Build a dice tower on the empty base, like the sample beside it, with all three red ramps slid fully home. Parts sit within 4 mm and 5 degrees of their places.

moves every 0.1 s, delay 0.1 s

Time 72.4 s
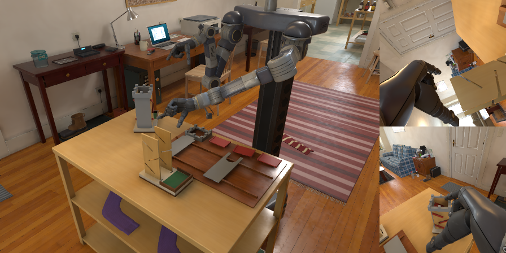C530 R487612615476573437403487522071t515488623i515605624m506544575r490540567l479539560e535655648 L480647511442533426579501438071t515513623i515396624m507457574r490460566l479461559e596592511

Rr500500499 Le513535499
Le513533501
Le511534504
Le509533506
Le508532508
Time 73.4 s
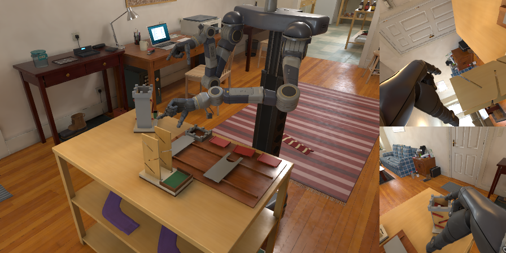C530 R487612615476573437403487522071t515488623i515605624m506544575r490540566l479539560e535655648 L480647511441534426579501438071t515513623i515396624m507457574r490460566l479461559e606626518

R500505489503498498500t500510501i500491501 L506486500502498500500e503512507
R500511474507495496500t500512501i500493501 L513472501506497500500e506496495
R500517462511492494500t500506501i500496500 L519460500509496500500e509485487
R501521455513491493500i500496500 L524454500511494500500e509481485
R504523454513491494500 L527452501513493500500
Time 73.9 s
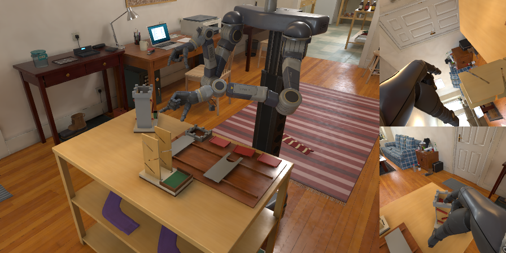C530 R487618603486582445401492512056t515498626i515596625m506544575r490540566l479539560e533653643 L486634511445541427582507443071t515513623i515396624m507457574r490460566l479461559e610624516

R507524455514491495500t500499499 L528453502514493501500
R512525456514490496500t500502499 L530454501515493501500
R516526458515490497500t500503500 L533457501516492500500
R519526461515490498500t499500500i500499500 L534463501516492500500
R521526463514490499500t500505501i500494501m500500498r500500499l500500499 L533468501516492500500e509486493
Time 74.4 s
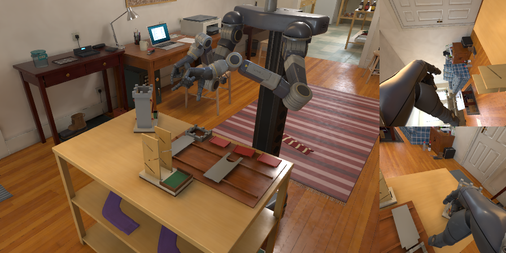C530 R494633579502595469400499493053t515499625i515592625m506544575r490540566l479539560e533650636 L503610512454560435588522459071t515513623i515396624m507457574r490460566l479461559e615617511

R524526466514490501500t500501500i500499500m500500499r499500500 L533473500517491500500e509488494
R527526468514490502500t500505500i500496500r500500499 L533477501517491500500e510491495
R529526471514489502500t500508500i500493500m500500497r500500497l501500497 L534481501516492500500
R530525474514489503500t500499500i500504500m500500501r500500501l500500501 L534484500516492500500
R531525477514489505500 L533489501517491500500
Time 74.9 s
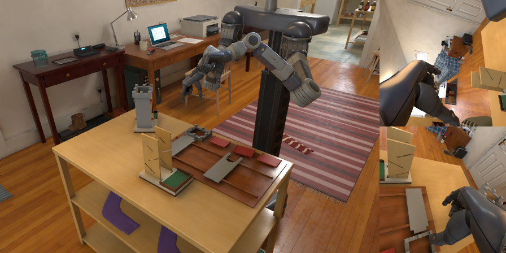C530 R508648562503600497404502473043t515506625i515585626m506544572r490540564l479539558e536648628 L521598512462578450593533481071t515513623i515396624m507457574r490460566l479461559e622612509

R532524479513489505500t500495499r500500502l500500502 L533493501517491500500
R532524482512489505500 L533496500517492501500
R533523484512489506500 L534497501516492500500
R534522486512488507500 L534498501516492500500e518504502
R534521488512488507500 L533499501517492500500e520505503
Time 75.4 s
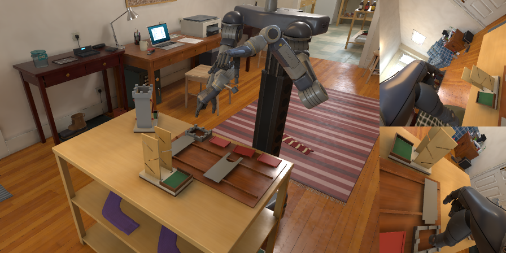C530 R525661552489597522411501454052t515501624i515593626m506544574r490540566l478539560e542646621 L540596513468590472593536508071t515513623i515396624m507457574r490460566l479461559e631615510

R533522491511489507500 L533501501517492500500e524504504
R533521492510488508500 L533502501516492500500e525506506
R534520494510488509500 L534506501516492500500e522512509
R534520495510488509500 L534509501517492500500e521517513
R533520497509488509500 L534514500517492500500e521521517
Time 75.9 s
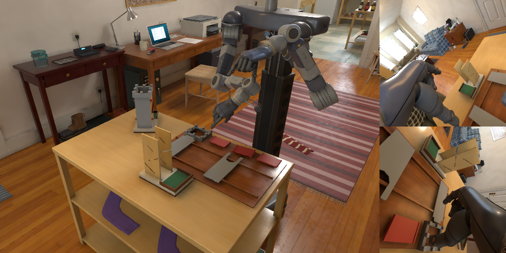C530 R543673547468587537424499435052t515501624i515593626m506544574r490540566l478539560e550644616 L558599514469595497590530532071t515513623i515396624m507457574r490460566l479461559e644621514

R532519498509488509500 L534518500516492500500
R528524500508489508500 L534523501516492500500
R521530501506491506500 L534526501517492500500
R510531503504494503500 L534531501517492500500e519530536
R501527504 L533536500516492500500e523528542
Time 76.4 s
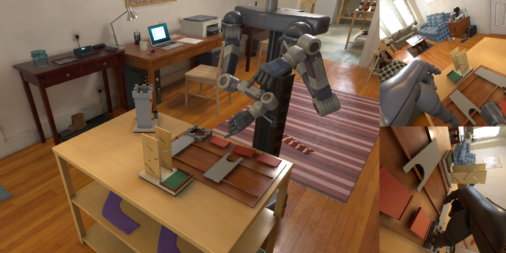C530 R556688547447574541439500421052t515501624i515593626m506544574r490540566l478539560e558643613 L579613514466591524582516556071t515513623i515396624m507457574r490460566l479461559e655637530

R498517504 L532540500515493500500e515528546
L531541501515494500500
L525536502512494499500
L518527501508496499500e489518527
L510516501504498499500
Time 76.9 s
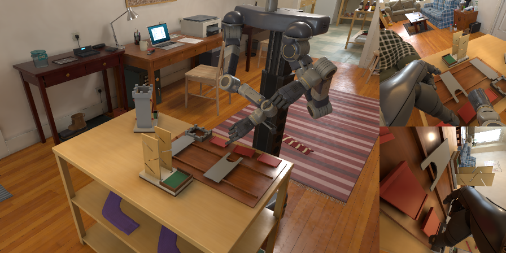C530 R556692547447575541439500421052t515501624i515593626m506544574r490540566l478539560e558644614 L593631515462583541575502567071t515513623i515396624m507457574r490460566l479461559e655651553

hold
hold
L500499501500500500500
hold
hold
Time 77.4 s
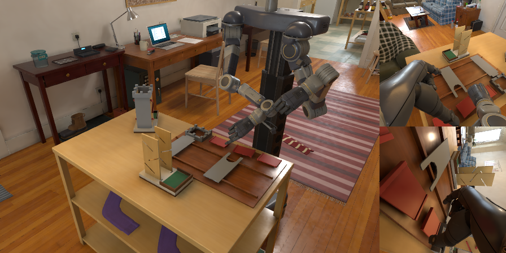C530 R556692547448575541439500421052t515501624i515593626m506544574r490540566l478539560e558644614 L594634515461582543574500567071t515513623i515396624m507457574r490460566l479461559e654652554

hold
hold
R500499502
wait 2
R497510503500500501500
R494520505
R494523506
R494520505
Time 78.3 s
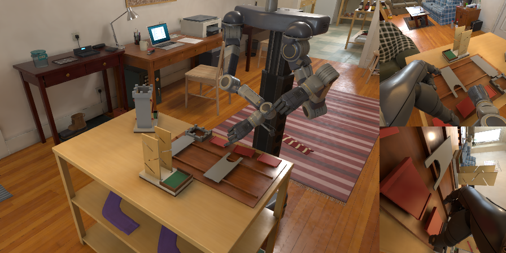C530 R554698549447574541439500421052t515501624i515593626m506544574r490540566l478539560e559645616 L594634515461582543574500567071t515513623i515396624m507457574r490460566l479461559e654652554

R496512504
hold
hold
Rt500506500i500498499
Ri500497499
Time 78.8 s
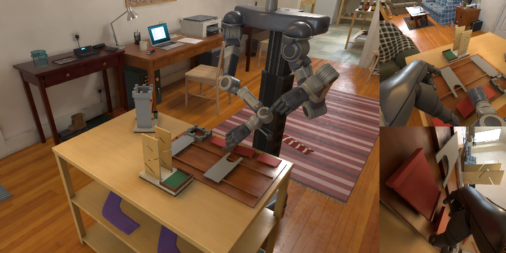C530 R553702549447574541439500421050t515502624i515592626m506544574r490540566l478539560e559646617 L594634515461582543574500567071t515513623i515396624m507457574r490460566l479461559e654652554

Rt500506500i500496500
Rt500506500i500493500
Rt500505500
Rt500505500i500495500
Ri500495500
Rt501513500i501487500m500500497r500500497l501500498
Rt501521498i501479498l501500497
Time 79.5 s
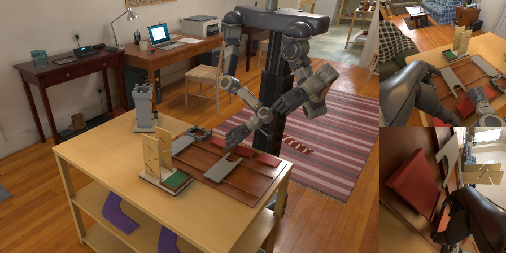C530 R553702549447574541439500421039t515510624i515584625m506544573r490540566l479539559e559646617 L594634515461582543574500567071t515513623i515396624m507457574r490460566l479461559e654652554

Rt501523497i501478497m500500497r500500497
Rt501521496i501481496m500500497r500500497l501500497
Rt501515496i502486496m500500497r500500497
Rt499494503i499504503m500500504r500500504l500500503
Rt499492504i498507504
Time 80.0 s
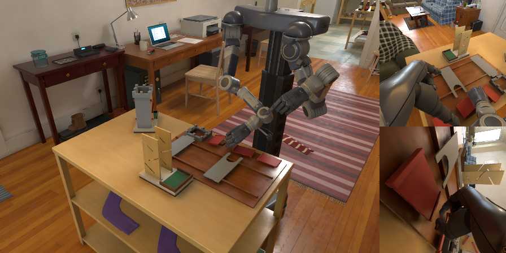C530 R553702549447574541439500421000t516539620i517556621m506544569r490540561l479539555e559646617 L594634515461582543574500567071t515513623i515396624m507457574r490460566l479461559e654652554

Rt499494503
Rt499503501i499498501
Rt500505500i500496500
Rt500505500i501495500
hold
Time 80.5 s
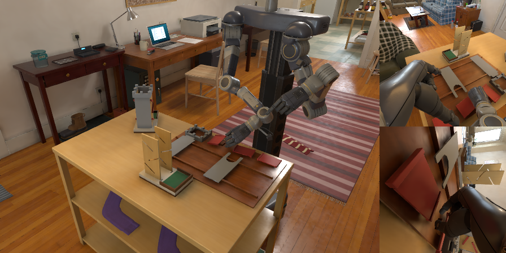C530 R553702549447574541439500421003t515534624i515561625m506544574r490540566l479539559e559646617 L594634515461582543574500567071t515513623i515396624m507457574r490460566l479461559e654652554

Rt500489500i499510500
Rt500479500i499519500
Rt500473500i499525500
Rt500475500i500524500
hold
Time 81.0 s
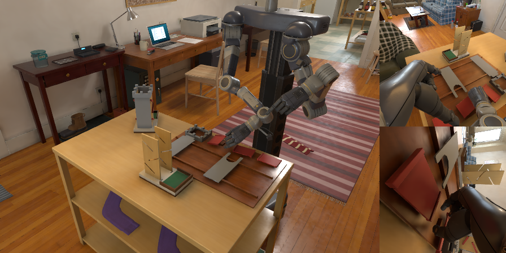C530 R553702549447574541439500421035t515512625i515582626m506544574r490540566l479539559e559646617 L594634515461582543574500567071t515513623i515396624m507457574r490460566l479461559e654652554

hold
hold
hold
R502493500
R505483498
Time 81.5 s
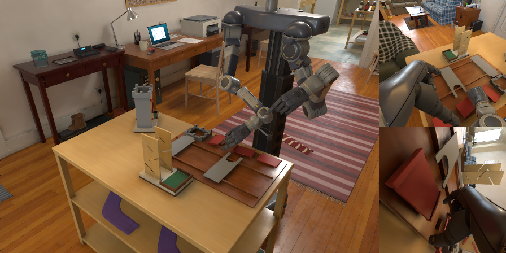C530 R553702549447574541439500421052t515500625i515593626m506544574r490540566l479539559e559646617 L594634515461582543574500567071t515513623i515396624m507457574r490460566l479461559e654652554

R507478497
R507478497
R505484499
R502492500
hold
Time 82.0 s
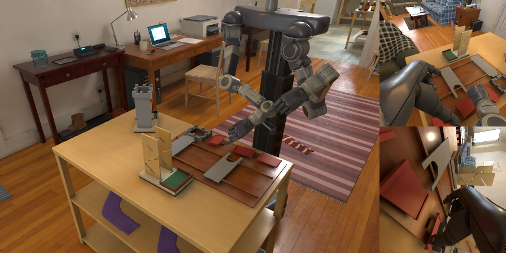C530 R556693548447574541439500421053t515500625i515593626m506544574r490540566l479539559e559644615 L594634515461582543574500567071t515513623i515396624m507457574r490460566l479461559e654652554

hold
R499499502
R496497507499494500500
R492494514498488500500
R489491519498484500500
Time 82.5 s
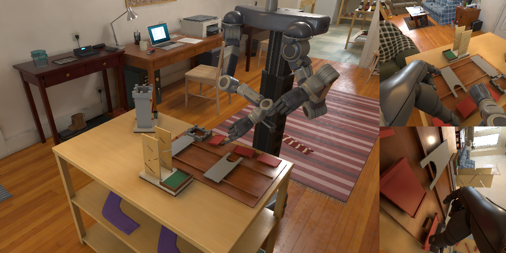C530 R554691550444575535446499416053t515500625i515593626m506544574r490540566l479539559e554648620 L594634515461582543574500567071t515513623i515396624m507457574r490460566l479461559e654652554

R487489521498482500500
R487489522498481500500
R488489522498481501500
R488489521498481501500
R489490521498481500500
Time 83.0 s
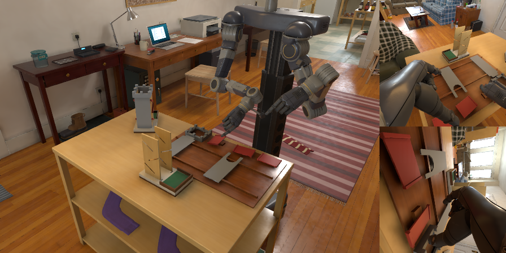C530 R547686560436576510479496402053t515500625i515593626m506544574r490540566l479539559e549659649 L594634515461582543574500567071t515513623i515396624m507457574r490460566l479461559e654652554

R490491520498481500500
R491492519497481500500
R493492517497481500500
R494494517497481501500
R495496516498480501500
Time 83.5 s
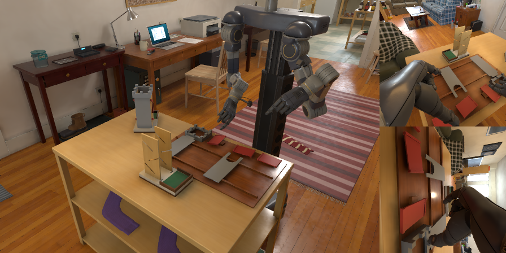C530 R542681568437576484515491401053t515500625i515593626m506544574r490540566l479539559e578659677 L594634515461582543574500567071t515513623i515396624m507457574r490460566l479461559e654652554

R497497515498480501500
R498498514497481501500
R500500514497481500500
R502501512498480500500
R504502511498480500500
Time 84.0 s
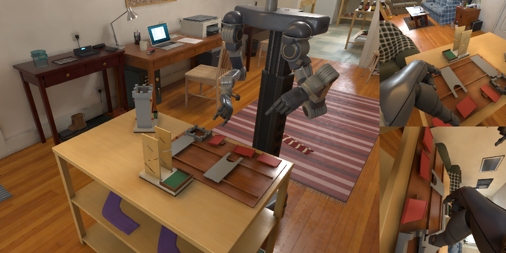C530 R542681575448575459549487414053t515500625i515593626m506544574r490540566l479539559e582655688 L594634515461582543574500567071t515513623i515396624m507457574r490460566l479461559e654652554

R505502510498481500500
R506502509498481500500
R506503509498481500500
R506505509497481500500
R505511506498482500500
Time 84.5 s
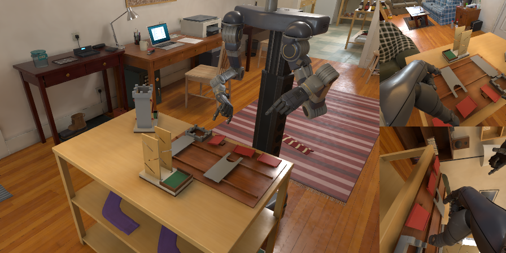C530 R546683579466572440576484437053t515500625i515593626m506544574r490540566l479539559e579655690 L594634515461582543574500567071t515513623i515396624m507457574r490460566l479461559e654652554

R503517503498485500500
R501523499499491500500
R499524497499496500500
R499515498500499500500
R500505500
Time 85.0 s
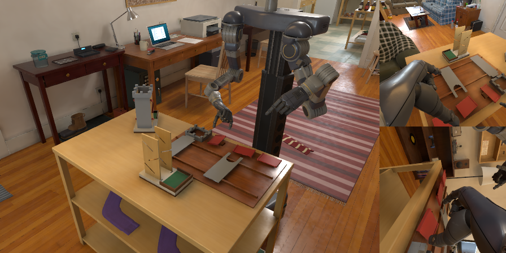C530 R546693578476571434585483450053t515500625i515593626m506544574r490540566l479539559e576657686 L594634515461582543574500567071t515513623i515396624m507457574r490460566l479461559e654652554

hold
hold
R501507497500499500500
R501514493
R500516493
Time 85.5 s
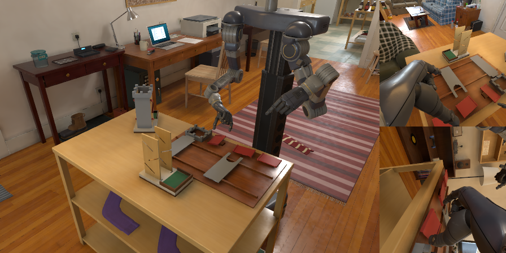C530 R547696576476572434585483451053t515500625i515593626m506544574r490540566l479539559e575658684 L594634515461582543574500567071t515513623i515396624m507457574r490460566l479461559e654652554

R499514495
R499513496
R499511497
R500506499
R500503501t501504500i500497500
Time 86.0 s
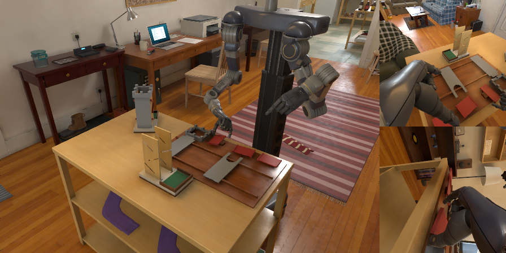C530 R546702574476571434585483451052t513501624i515593626m506544574r490540566l479539559e574659682 L594634515461582543574500567071t515513623i515396624m507457574r490460566l479461559e654652554

R499502502i500496500
R497502502t503501500i499500500
Rt503507500i500495500m500500499r500500499l500500499
Rt503514500i501486500m500500497r500500497l500500498
R500501501t503515500i501486500l501500497
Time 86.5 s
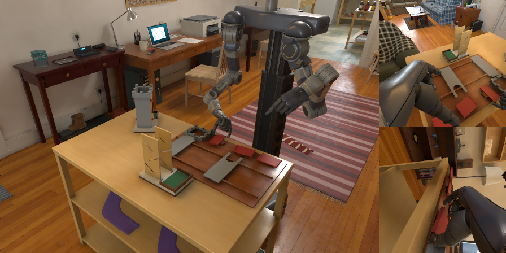C530 R545703574475571434585484450042t512507624i515585626m506544573r490540565l479539558e574659682 L594634515461582543574500567071t515513623i515396624m507457574r490460566l479461559e654652554

Rt504520499i501482498m500500497r500500497
Rt504522498i501481498m500500497r500500497l501500497
Rt504524497i501479497m500500497r500500497
Rm500500497r500500497l500500498
Ri502478497m500500497r500500497l500500498
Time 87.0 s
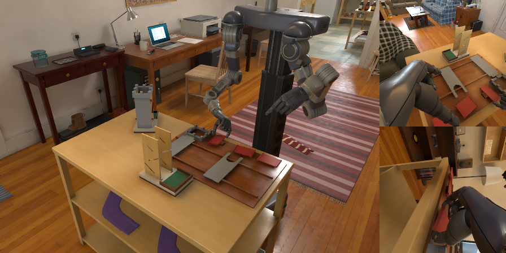C530 R545703574476571434585483450038t512510624i515583626m506544568r490540560l479539554e574659682 L594634515461582543574500567071t515513623i515396624m507457574r490460566l479461559e654652554

Rm500500497l500501498
R501498501
R500490501m500500497r500501498l500501498
R500479501
R500469502t504523496i502478496m500501498l500501499
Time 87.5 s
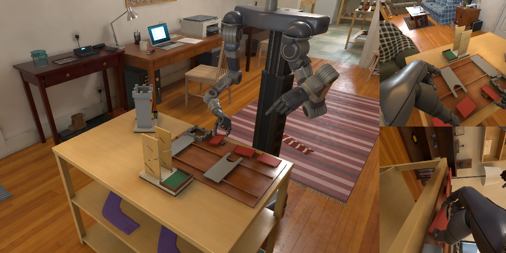C530 R546698574476572434585483451012t515527622i517565624m506544563r491540557l479541551e574659682 L594634515461582543574500567071t515513623i515396624m507457574r490460566l479461559e654652554

R500464501t502512498i501490498r499501499
R500466501t501511498i501491498r499502499
R500472501t499492504i498506504m500499512r500500509l500498508
R500485501t499492504i498507504r500499510
Rt499496503i498504503
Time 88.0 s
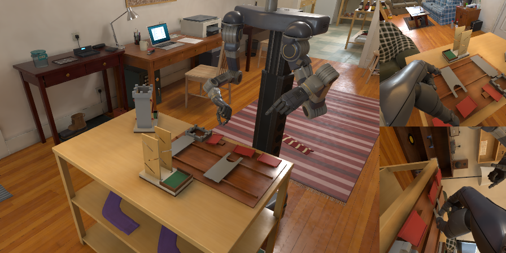C530 R546684574476572434585483450005t516532624i516561625m506543572r490540564l478539557e574659682 L594634515461582543574500567071t515513623i515396624m507457574r490460566l479461559e654652554

R500499501t500503501i500496500
Rt499505500i500494500
Rt500505500i501494500
Rt500505500i501495500
Rt500501500i500497500
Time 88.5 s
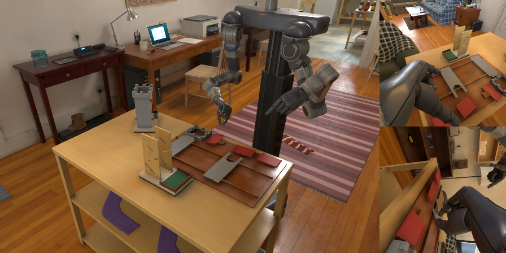C530 R545683574476571434585483451000t515538624i517555626m506544574r490540566l478539559e574659682 L594634515461582543574500567071t515513623i515396624m507457574r490460566l479461559e654652554

R497506497501499499500t500491500i499509500
R492514491502499498500
R488519487503499498500t500493500
R487521486504498497500
R488520488503498497500
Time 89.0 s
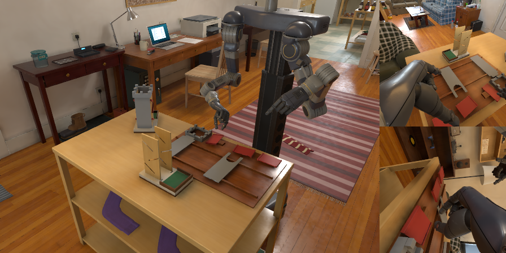C530 R541691569480575437586482452009t515530624i516563626m506544575r490540566l478539559e570661673 L594634515461582543574500567071t515513623i515396624m507457574r490460566l479461559e654652554

R490517490502499498500
R494514494502499499500
R497512498
R499511501
R500510501
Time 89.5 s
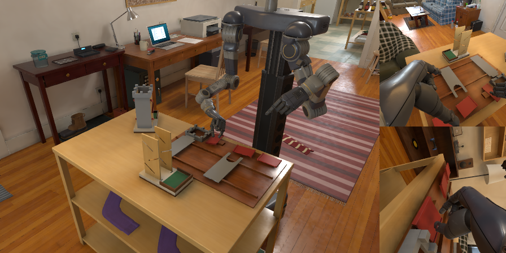C530 R538699565483577439586482453009t515529624i516564626m506544575r490540566l478539559e567662668 L594634515461582543574500567071t515513623i515396624m507457574r490460566l479461559e654652554

R500507501
hold
R502503499
R505502495501500501500i500501499
R506501493502500502500t502499500
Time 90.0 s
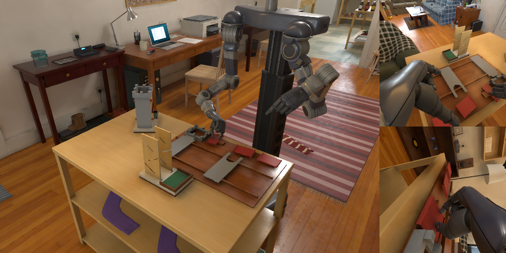C530 R539700565482577439586482452009t513529624i516562625m506544575r490540566l478539559e567662667 L594634515461582543574500567071t515513623i515396624m507457574r490460566l479461559e654652554

R506501494502500503500t503500500i499503500
R505501496502500503500
R505501497502500503500t503503500
R505501497502500503500t502508499i501496499m500500498r500500499l501500499
R505501497502499503500t502512497i501491498m500500497r500500497l501500497
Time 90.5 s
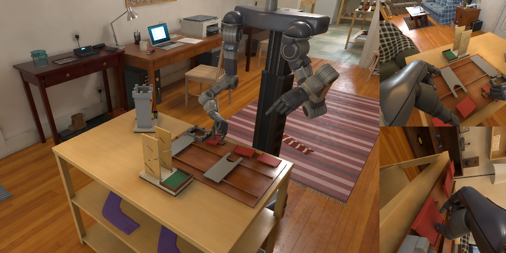C530 R540700562477578442587489451009t513529624i515563625m506544574r490540566l478539559e566662667 L594634515461582543574500567071t515513623i515396624m507457574r490460566l479461559e654652554

R505501497502499503500t502500500i500501501m500499500r500500499l501500500
R505500496502500503500m500500501r500500501l500500502
R506500496502500503500t503494501l500500502
R505501496502500503500t503496501m500500501
R506501495501500503500t504498501
